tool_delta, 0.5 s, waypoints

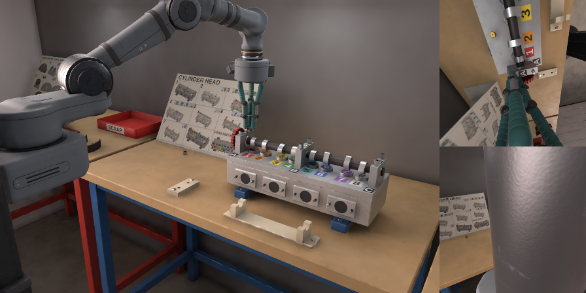R 93 348 1160, 0 100 0, -11 0 -99, 12. Base. Camera 1359, 0 34 94, 100 0 0

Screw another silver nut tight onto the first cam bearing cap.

R499501500500500632494
